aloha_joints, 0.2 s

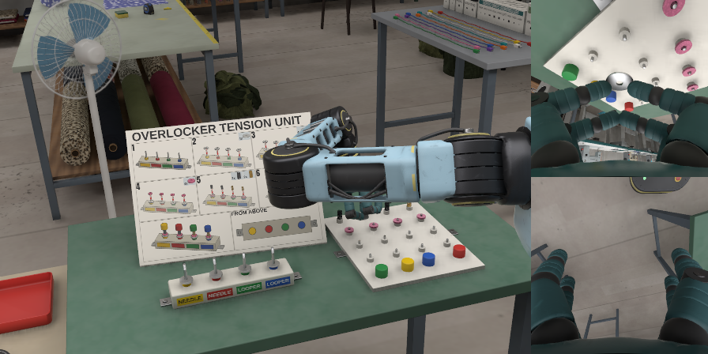R joints -1 119 18 122 -57 87 127, 361 -307 279, 0 0 -100, 0 100 0, 112, tips 19 -66 131, 19 66 131, -19 66 131, -19 -66 131. L joints 59 76 -65 98 -74 85 0, 422 332 92, -13 -38 -92, 95 -32 1, 14, tips 19 15 109, 19 -15 109, -19 -7 108, -19 7 108. Torso joints 721. Base. Camera -801 492 770, 90 5 -42, 3 -100 -5
[1.033, 1.326, -1.143, 1.707, -1.294, 1.480, -0.008, 0.13, 0.019, 0.015, 0.109, 0.019, -0.015, 0.109, -0.019, -0.007, 0.108, -0.019, 0.007, 0.108, -0.025, 2.078, 0.320, 2.137, -0.993, 1.522, 2.213, 1.00, 0.019, -0.066, 0.131, 0.019, 0.066, 0.131, -0.019, 0.066, 0.131, -0.019, -0.066, 0.131, 0.721, 0.000, 0.000, 0.000]

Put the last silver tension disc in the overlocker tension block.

[1.007, 1.428, -1.136, 1.732, -1.250, 1.441, 0.007, 0.00, 0.019, 0.013, 0.108, 0.019, -0.011, 0.107, -0.019, -0.005, 0.107, -0.019, 0.005, 0.107, -0.025, 2.078, 0.321, 2.137, -0.993, 1.522, 2.214, 1.00, 0.019, -0.066, 0.131, 0.019, 0.066, 0.131, -0.019, 0.066, 0.131, -0.019, -0.066, 0.131, 0.721, 0.000, 0.000, 0.000]
